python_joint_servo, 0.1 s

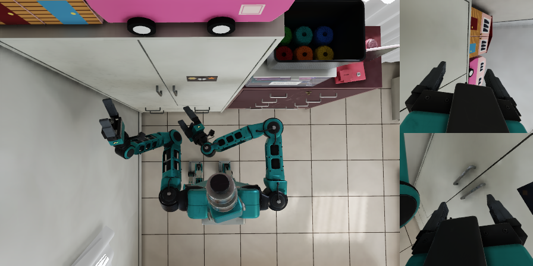R joints 91 3 -97 115 16 -76 37, 421 171 1122, 77 54 -33, 55 -31 78, 94. L joints 55 0 42 130 46 -57 46, 403 413 1465, 65 8 75, -74 -16 66, 94. Torso joints 259. Camera 303 100 2290, 3 0 -100, -1 -100 0
right.servo_j([1.584, 0.044, -1.701, 2.008, 0.273, -1.324, 0.647])
right.gripper.move(0.094)
left.servo_j([0.962, -0.008, 0.733, 2.270, 0.800, -1.003, 0.808])
left.gripper.move(0.094)
torso.move(0.259)

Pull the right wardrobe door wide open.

right.servo_j([1.467, -0.037, -1.666, 1.933, 0.202, -1.440, 0.827])
left.servo_j([0.692, 0.033, 0.753, 2.338, 1.028, -0.933, 0.497])
